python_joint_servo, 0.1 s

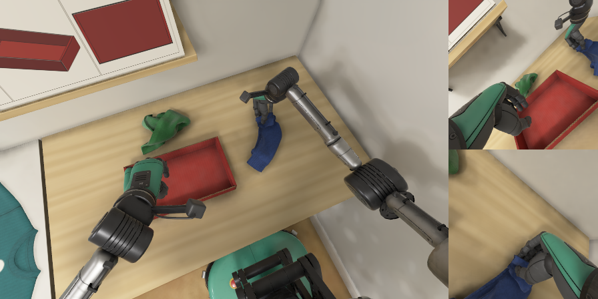R joints 52 11 -25 64 19 -88 20, 614 -171 18, -36 1 -93, 93 -6 -36, 11, tips 15 30 125, 21 57 125, 4 56 126, -13 60 121, -27 57 109. L joints 66 72 -59 132 53 -68 50, 467 192 178, 7 -2 -100, -97 21 -8, 18, tips 15 -30 124, 21 -63 125, 4 -63 125, -13 -64 122, -28 -66 109. Torso joints 239. Base. Camera 300 103 676, 35 -14 -93, -38 -93 0
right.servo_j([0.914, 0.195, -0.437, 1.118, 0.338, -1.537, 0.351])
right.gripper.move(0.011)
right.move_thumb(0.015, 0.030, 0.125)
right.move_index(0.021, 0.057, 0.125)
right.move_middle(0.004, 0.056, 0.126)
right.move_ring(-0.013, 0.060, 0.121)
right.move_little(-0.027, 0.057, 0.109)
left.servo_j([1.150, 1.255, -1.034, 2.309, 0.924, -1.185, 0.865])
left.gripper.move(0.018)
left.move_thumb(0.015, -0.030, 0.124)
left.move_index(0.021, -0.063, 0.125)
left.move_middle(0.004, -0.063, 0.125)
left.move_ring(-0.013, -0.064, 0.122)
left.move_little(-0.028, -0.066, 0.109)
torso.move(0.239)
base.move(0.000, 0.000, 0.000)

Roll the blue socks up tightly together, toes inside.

right.servo_j([0.919, 0.222, -0.483, 1.124, 0.381, -1.526, 0.377])
right.gripper.move(0.000)
right.move_thumb(0.015, 0.036, 0.125)
right.move_index(0.021, 0.052, 0.125)
right.move_middle(0.004, 0.050, 0.126)
right.move_ring(-0.013, 0.056, 0.121)
right.move_little(-0.027, 0.052, 0.109)
left.servo_j([1.149, 1.253, -1.035, 2.308, 0.922, -1.185, 0.865])
left.move_thumb(0.016, -0.030, 0.124)
left.move_middle(0.005, -0.064, 0.125)
left.move_ring(-0.013, -0.063, 0.121)
left.move_little(-0.028, -0.066, 0.110)
